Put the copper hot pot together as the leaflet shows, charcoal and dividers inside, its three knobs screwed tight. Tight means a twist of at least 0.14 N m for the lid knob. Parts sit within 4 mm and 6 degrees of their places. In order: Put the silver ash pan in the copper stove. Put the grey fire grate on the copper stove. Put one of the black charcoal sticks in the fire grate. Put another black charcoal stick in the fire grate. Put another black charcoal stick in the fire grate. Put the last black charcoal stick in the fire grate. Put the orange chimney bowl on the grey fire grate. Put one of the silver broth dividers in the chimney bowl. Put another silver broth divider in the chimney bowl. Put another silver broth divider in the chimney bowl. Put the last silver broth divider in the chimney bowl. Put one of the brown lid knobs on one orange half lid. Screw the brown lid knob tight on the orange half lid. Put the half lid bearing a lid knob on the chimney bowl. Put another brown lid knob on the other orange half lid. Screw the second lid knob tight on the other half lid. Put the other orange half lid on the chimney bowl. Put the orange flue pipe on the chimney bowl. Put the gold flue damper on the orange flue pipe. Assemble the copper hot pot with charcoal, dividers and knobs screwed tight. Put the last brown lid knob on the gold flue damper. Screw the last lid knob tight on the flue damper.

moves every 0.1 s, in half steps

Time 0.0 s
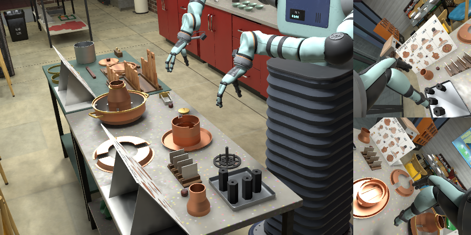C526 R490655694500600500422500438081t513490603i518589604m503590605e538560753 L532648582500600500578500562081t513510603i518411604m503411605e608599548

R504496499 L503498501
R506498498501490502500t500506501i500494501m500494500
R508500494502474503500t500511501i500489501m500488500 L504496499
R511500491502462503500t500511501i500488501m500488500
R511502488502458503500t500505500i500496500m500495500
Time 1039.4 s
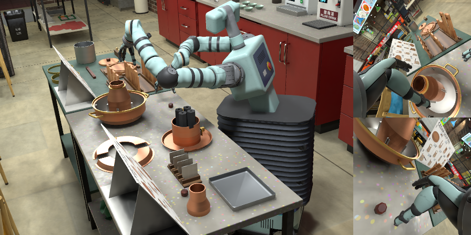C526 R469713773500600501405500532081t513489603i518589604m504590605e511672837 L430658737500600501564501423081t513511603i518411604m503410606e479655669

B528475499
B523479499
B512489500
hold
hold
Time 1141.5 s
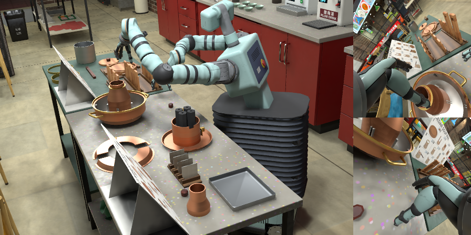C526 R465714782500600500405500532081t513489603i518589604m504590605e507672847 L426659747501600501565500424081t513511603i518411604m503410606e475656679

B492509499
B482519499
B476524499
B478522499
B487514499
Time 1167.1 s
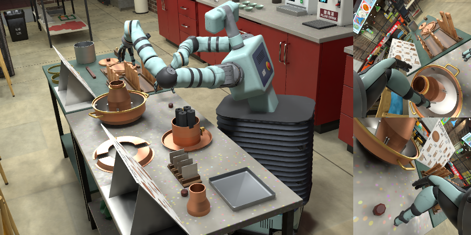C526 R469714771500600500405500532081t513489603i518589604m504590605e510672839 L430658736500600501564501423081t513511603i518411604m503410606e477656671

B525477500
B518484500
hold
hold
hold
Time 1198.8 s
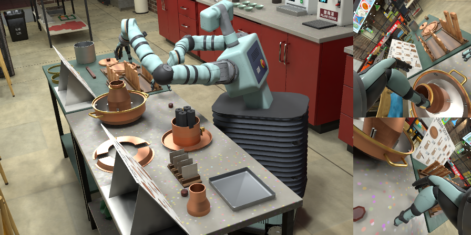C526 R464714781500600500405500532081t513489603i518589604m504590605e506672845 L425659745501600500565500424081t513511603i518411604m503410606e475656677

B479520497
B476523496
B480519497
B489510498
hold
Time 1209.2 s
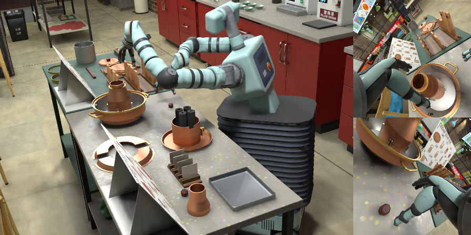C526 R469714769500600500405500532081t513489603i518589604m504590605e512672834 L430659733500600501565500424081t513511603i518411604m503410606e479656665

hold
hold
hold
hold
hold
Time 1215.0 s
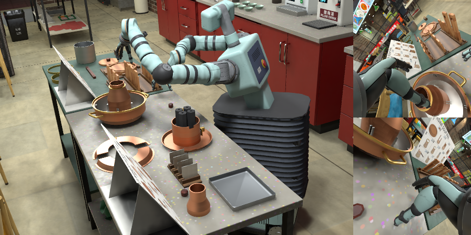C526 R464715784501600499406501533081t513489603i518589604m504590605e508672847 L425659750501600500564499423081t513511603i518411604m503410606e474656680

hold
hold
hold
hold
hold
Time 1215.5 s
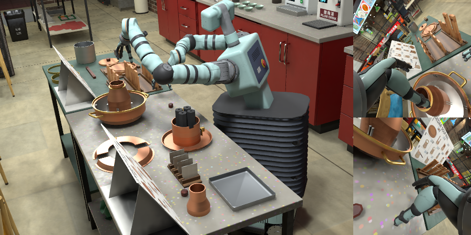C526 R465714783500600500406500533081t513489603i518589604m504590605e507672848 L426659748500600501564500423081t513511603i518411604m503410606e474656680

hold
hold
hold
hold
hold
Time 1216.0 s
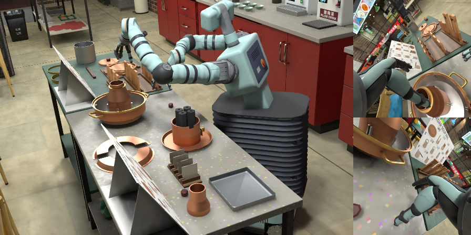C526 R465714783500600500406500533081t513489603i518589604m504590605e507672848 L426659748500600501564500423081t513511603i518411604m503410606e474656680

hold
hold
hold
hold
hold
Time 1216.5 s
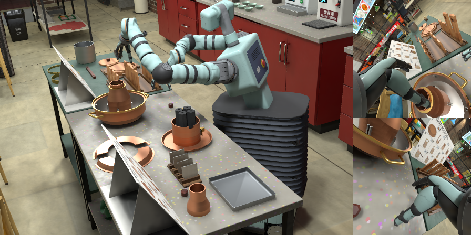C526 R465714784500600500406500533081t513489603i518589604m504590605e507672848 L425659749501600501564500423081t513511603i518411604m503410606e474656680

hold
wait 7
B498502500
B491510500
B481520501
B476526501
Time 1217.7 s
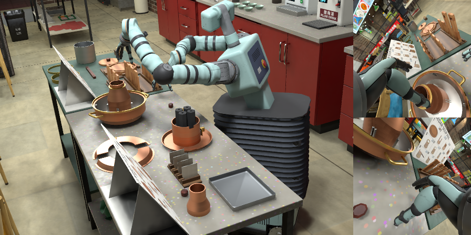C526 R466714779500600499405501533081t513489603i518589604m504590605e509672842 L427659744501600500564499423081t513511603i518411604m503410606e477656674

B478524501
B486515501
hold
hold
hold
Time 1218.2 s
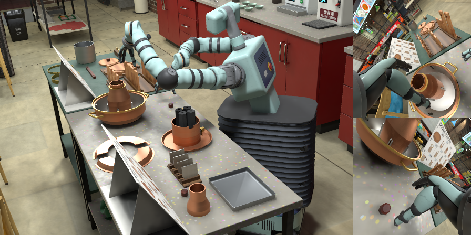C526 R469714769500600500405500533081t513489603i518589604m504590605e512673834 L430659734501600500564500423081t513511603i518411604m503410606e479656666

hold
hold
hold
hold
hold
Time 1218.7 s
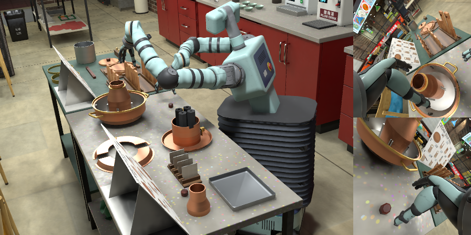C526 R470714768500600500405500532081t513489603i518589604m504590605e512672833 L431659733501600501564500423081t513511603i518411604m503410606e480656665

hold
hold
hold
hold
hold
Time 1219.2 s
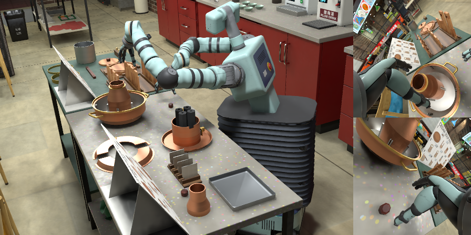C526 R470714769500600500405500532081t513489603i518589604m504590605e512672833 L431659733501600501564500423081t513511603i518411604m503410606e480656665

B501499500
B508492500
B518483501
B524476501
B524476500
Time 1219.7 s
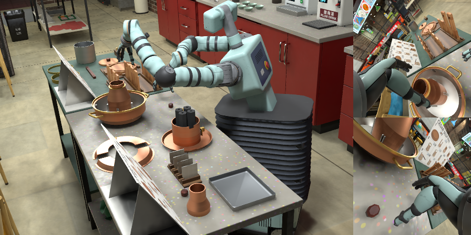C526 R466714777500600500405500532081t513489603i518589604m504590605e509672842 L427659742501600501564500424081t513511603i518411604m503410606e476656674

B516484500
hold
hold
hold
hold
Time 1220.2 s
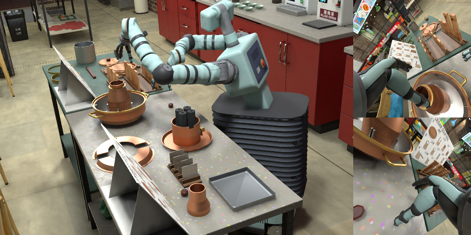C526 R465713781500600500405500532081t513489603i518589604m504590605e506672847 L426658746500600501565501424081t513511603i518411604m503410606e475655679

hold
hold
hold
hold
hold
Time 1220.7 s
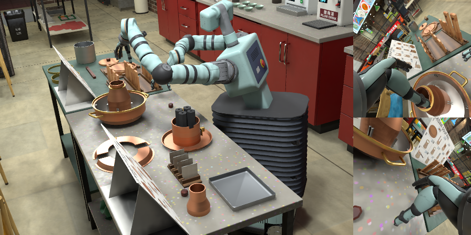C526 R464714782500600500405500532081t513489603i518589604m504590605e506672847 L425659747500600501564500424081t513511603i518411604m503410606e474656679

hold
hold
hold
hold
hold
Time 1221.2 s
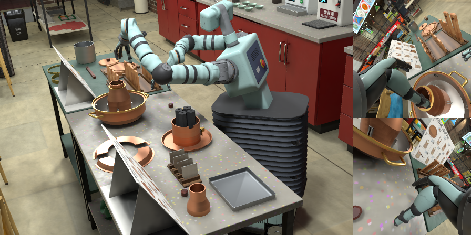C526 R464714782500600500405500532081t513489603i518589604m504590605e506672847 L425659747501600501564500424081t513511603i518411604m503410606e474656679

hold
hold
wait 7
B498502500
B491510500
B482520500
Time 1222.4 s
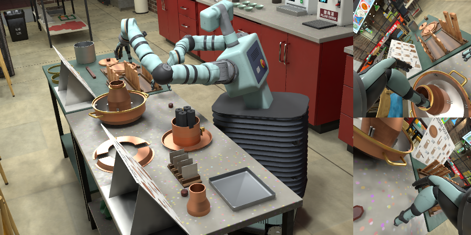C526 R464714781500600499405501532081t513489603i518589604m504590605e507672845 L425659746501600500564499424081t513511603i518411604m503410606e475656676

B476526500
B478524501
B487515501
hold
hold
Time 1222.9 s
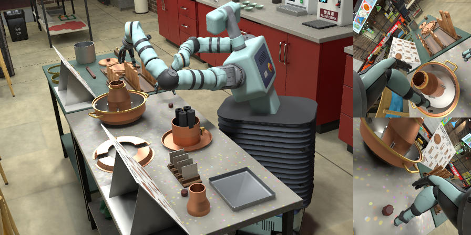C526 R469714767500600501405500532081t513489603i518589604m504590605e511672833 L431659731500600501565501424081t513511603i518411604m503410606e479656665

hold
hold
hold
hold
hold
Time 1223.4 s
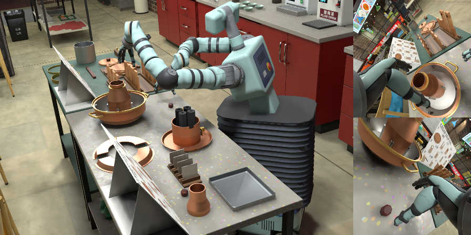C526 R469714767500600500405500532081t513489603i518589604m504590605e511672832 L430659732500600501565500424081t513511603i518411604m503410606e480656664

hold
hold
hold
hold
hold
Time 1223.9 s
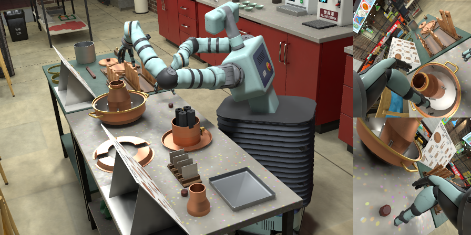C526 R469714768500600500405500532081t513489603i518589604m504590605e511672833 L430659732501600501565500424081t513511603i518411604m503410606e479656664

hold
B504496500
B514486500
B523477500
B526474500
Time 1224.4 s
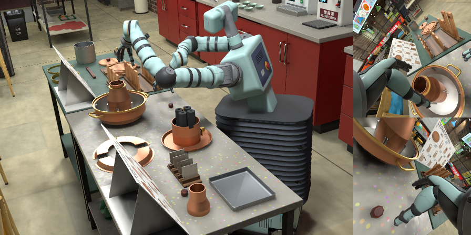C526 R466714774500600500405500532081t513489603i518589604m504590605e508672840 L427659739500600501565501424081t513511603i518411604m503410606e476656672

B521478499
B511488499
hold
hold
hold
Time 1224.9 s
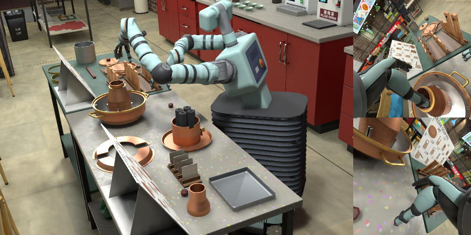C526 R463714783500600500405500532081t513489603i518589604m504590605e505672848 L424658748500600501564500424081t513511603i518411604m503410606e474655679

hold
hold
hold
hold
hold
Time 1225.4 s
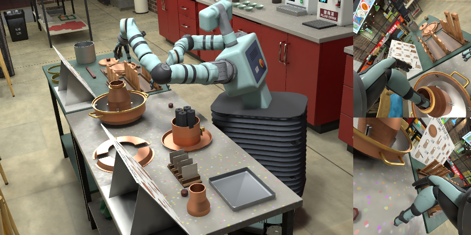C526 R463714783500600500405500532081t513489603i518589604m504590605e505672848 L424659748501600501564500424081t513511603i518411604m503410606e473656680

hold
hold
hold
hold
hold
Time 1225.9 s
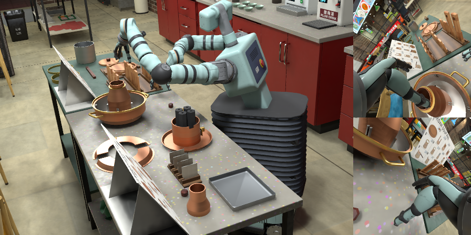C526 R463714783500600500405500532081t513489603i518589604m504590605e505672848 L424659748501600501564500424081t513511603i518411604m503410606e473656680

hold
hold
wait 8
B495504500
B486513499
B477521498
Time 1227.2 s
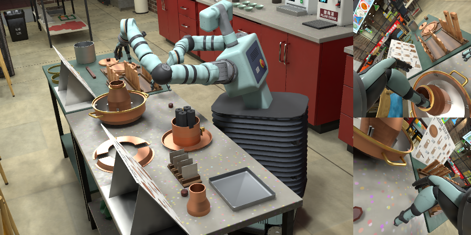C526 R464715781500600499405501532081t513489603i518589604m504590605e507672844 L425659746501600500564499423081t513511603i518411604m503410606e475656676

B473524498
B477520499
B488511500
hold
hold
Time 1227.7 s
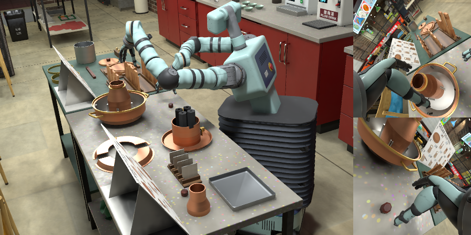C526 R470714769500600500405500533081t513489603i518589604m504590605e513673834 L431659733500600501564500423081t513511603i518411604m503410606e479656666

hold
hold
hold
hold
hold
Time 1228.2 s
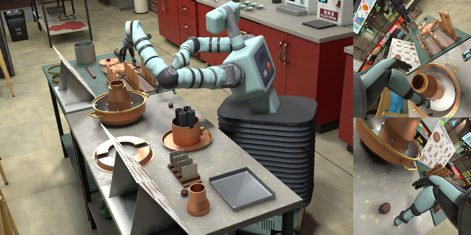C526 R470714769500600500405500533081t513489603i518589604m504590605e513672834 L431659733500600501564500423081t513511603i518411604m503410606e480656666

hold
hold
hold
L504496499
hold
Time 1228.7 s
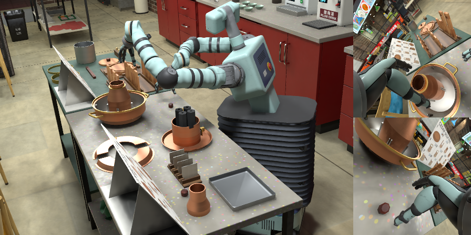C526 R470714769500600500405500533081t513489603i518589604m504590605e513672834 L431659734501600501564500423081t513511603i518411604m503410606e480656666

B501499500
B508493501
B519483501
B526476501
B526477502
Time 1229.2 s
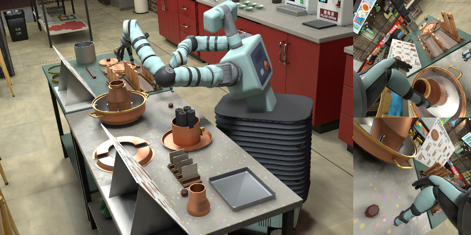C526 R466714777500600500405500532081t513489603i518589604m504590605e508672843 L427659742501600501564500423081t513511603i518411604m503410606e475656675

B518484501
hold
hold
hold
hold
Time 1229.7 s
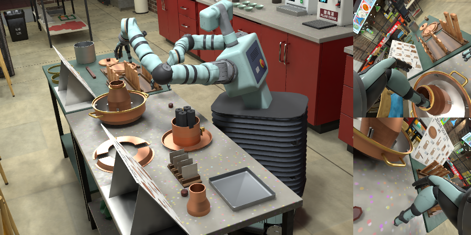C526 R464713782500600500405500532081t513489603i518589604m504590605e505672847 L425658747500600501565501424081t513511603i518411604m503410606e474655679

hold
hold
hold
hold
hold
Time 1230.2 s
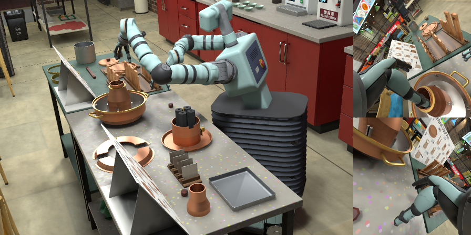C526 R463714783500600500405500532081t513489603i518589604m504590605e505672848 L424659747500600501564500424081t513511603i518411604m503410606e473656679

hold
hold
hold
hold
hold
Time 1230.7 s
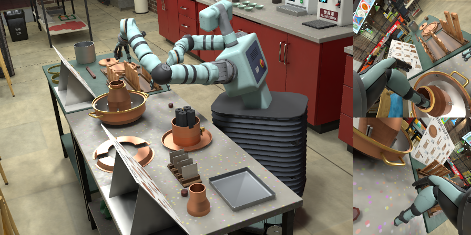C526 R463714783500600500405500532081t513489603i518589604m504590605e505672848 L424659748501600501564500424081t513511603i518411604m503410606e473656679

hold
hold
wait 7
B499501500
B492509500
B481519501
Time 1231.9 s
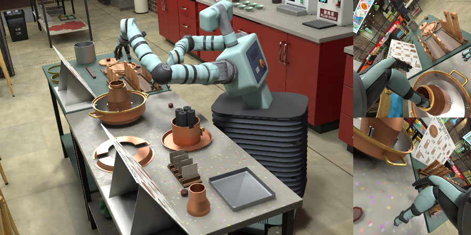C526 R464715781500600499405501532081t513489603i518589604m504590605e506672845 L425659746501600500564499424081t513511603i518411604m503410606e474656677

B475524501
B477523502
B485515501
hold
hold
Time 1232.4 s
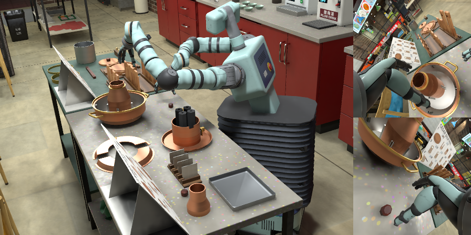C526 R469714767500600501405500532081t513489603i518589604m504590605e511672834 L431659731500600501565501424081t513511603i518411604m503410606e479656665

hold
hold
hold
hold
hold
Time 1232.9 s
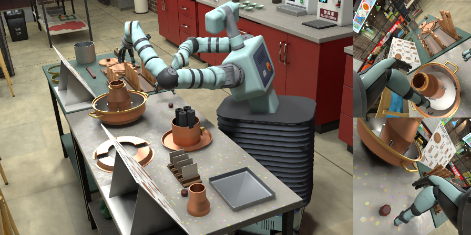C526 R469714768500600500405500532081t513489603i518589604m504590605e511672833 L430659732500600501565500424081t513511603i518411604m503410606e480656665

hold
hold
hold
hold
hold
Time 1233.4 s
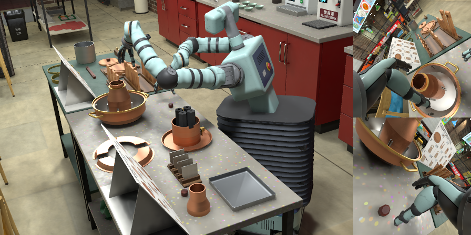C526 R469714768500600500405500532081t513489603i518589604m504590605e511672833 L430659733500600501565500424081t513511603i518411604m503410606e479656665

B501499500
B507492500
B517482499
B523476498
B522477498
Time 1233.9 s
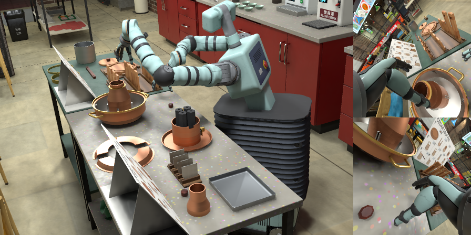C526 R465714780500600500405500532081t513489603i518589604m504590605e508672843 L426659745501600500564500424081t513511603i518411604m503410606e475656675

B513486499
hold
hold
hold
hold
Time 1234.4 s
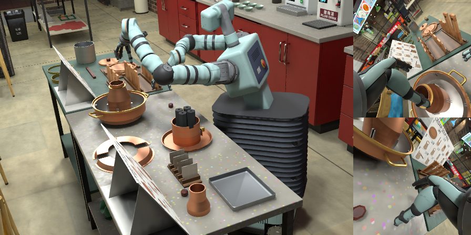C526 R465714781500600500405500532081t513489603i518589604m504590605e506672846 L426659746500600501564501424081t513511603i518411604m503410606e475655678

hold
hold
hold
hold
hold
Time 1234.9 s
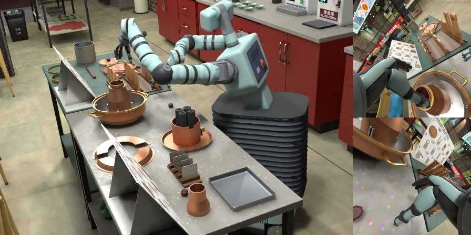C526 R464714782500600500405500532081t513489603i518589604m504590605e506672847 L425659747500600501564500423081t513511603i518411604m503410606e474656679

hold
hold
hold
hold
hold
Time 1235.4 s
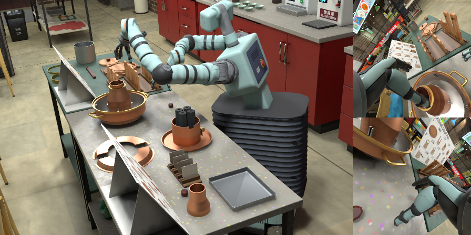C526 R464714782500600500405500532081t513489603i518589604m504590605e506672847 L425659747501600501564500423081t513511603i518411604m503410606e474656679

hold
hold
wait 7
B496504500
B488513501
B479521501
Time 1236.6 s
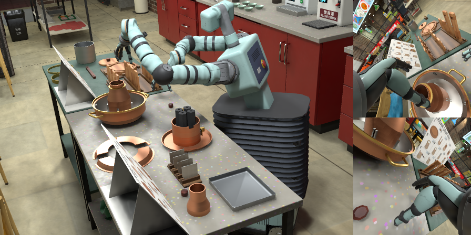C526 R465714778500600499405501532081t513489603i518589604m504590605e507672843 L426659743501600500564499424081t513511603i518411604m503410606e476656675

B476524501
B482519501
B492509500
hold
hold
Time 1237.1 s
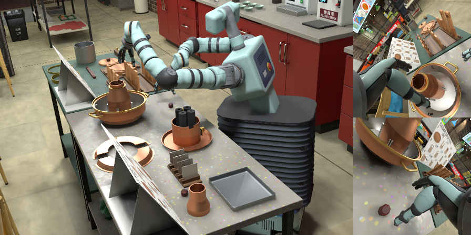C526 R469714769500600500405500532081t513489603i518589604m504590605e512673834 L430659734501600500564500424081t513511603i518411604m503410606e479656666

hold
hold
hold
hold
hold
